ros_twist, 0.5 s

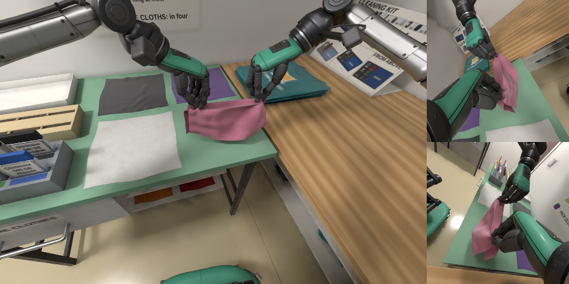R 530 -210 954, -3 7 -100, 9 99 6, 0, tips 15 38 125, 22 52 126, 3 49 125, -13 47 122, -28 49 110. L 518 -38 952, -2 -6 -100, -26 96 -5, 0, tips 17 -49 120, 21 -59 126, 4 -54 125, -12 -50 122, -28 -52 110. Base. Head -10 38. Camera 174 -15 1217, 63 -14 -76, -17 -98 4

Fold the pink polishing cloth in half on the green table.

right_twist: {linear: {x: -0.045, y: -0.005, z: -0.005}, angular: {x: 0.00, y: 0.00, z: 0.00}}
right_gripper: {position: 0.000}
right_thumb: {thumb_x: 0.000, thumb_y: 0.000, thumb_z: 0.000}
right_index: {index_x: 0.000, index_y: 0.000, index_z: 0.000}
right_middle: {middle_x: 0.000, middle_y: 0.000, middle_z: 0.000}
right_ring: {ring_x: 0.000, ring_y: 0.000, ring_z: 0.000}
right_little: {little_x: 0.000, little_y: 0.000, little_z: 0.000}
left_twist: {linear: {x: -0.047, y: -0.005, z: -0.005}, angular: {x: 0.00, y: 0.00, z: 0.00}}
left_gripper: {position: 0.000}
left_thumb: {thumb_x: 0.000, thumb_y: 0.000, thumb_z: 0.000}
left_index: {index_x: 0.000, index_y: 0.000, index_z: 0.000}
left_middle: {middle_x: 0.000, middle_y: 0.000, middle_z: 0.000}
left_ring: {ring_x: 0.000, ring_y: 0.000, ring_z: 0.000}
left_little: {little_x: 0.000, little_y: 0.000, little_z: 0.000}
cmd_vel: {linear: {x: 0.000, y: 0.000}, angular: {z: 0.000}}
head: {pan: 0.00, tilt: 0.00}
